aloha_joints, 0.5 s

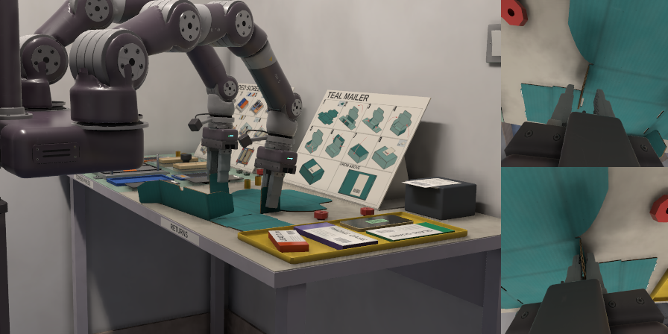R joints -18 66 8 63 4 53 13, 518 -29 27, -17 1 -99, 2 -100 -1, 11. L joints -1 46 22 76 1 39 2, 510 183 56, -6 -1 -100, 3 -100 1, 36. Torso joints 722. Base. Camera -415 -1303 352, 56 81 -15, 82 -57 1
[-0.010, 0.810, 0.382, 1.332, 0.013, 0.674, 0.031, 0.39, -0.309, 1.150, 0.132, 1.104, 0.075, 0.917, 0.232, 0.12, 0.722, 0.000, 0.000, 0.000]

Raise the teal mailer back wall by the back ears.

[-0.010, 0.810, 0.382, 1.332, 0.013, 0.674, 0.031, 0.39, -0.309, 1.163, 0.134, 1.096, 0.074, 0.909, 0.233, 0.11, 0.722, 0.000, 0.000, 0.000]
